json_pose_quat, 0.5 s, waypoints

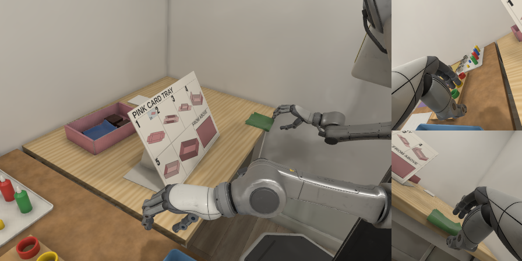R 391 -211 33, 68 20 -70, 67 20 71, 49, tips 13 18 134, 25 83 135, 6 84 135, -11 84 131. L 252 603 151, 33 26 -91, -70 -58 -42, 44, tips 14 -21 134, 25 -81 135, 7 -81 135, -11 -82 132. Base. Camera -32 847 630, 56 -63 -54, -71 -70 7
{"right": {"position": [0.391, -0.211, 0.033], "rotation": [0.232, 0.552, 0.739, 0.309], "gripper": 0.049, "thumb": [0.013, 0.018, 0.134], "index": [0.025, 0.083, 0.135], "middle": [0.006, 0.084, 0.135], "ring": [-0.011, 0.084, 0.131]}, "left": {"position": [0.252, 0.603, 0.151], "rotation": [0.193, -0.883, 0.417, -0.095], "gripper": 0.044, "thumb": [0.014, -0.021, 0.134], "index": [0.025, -0.081, 0.135], "middle": [0.007, -0.081, 0.135], "ring": [-0.011, -0.082, 0.132]}, "base": [0.000, 0.000, 0.000]}

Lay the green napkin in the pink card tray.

{"right": {"position": [0.388, -0.211, 0.015], "rotation": [0.285, 0.524, 0.707, 0.381], "middle": [0.006, 0.083, 0.135]}, "left": {"rotation": [0.193, -0.883, 0.418, -0.095], "thumb": [0.014, -0.020, 0.134], "middle": [0.007, -0.080, 0.135]}}
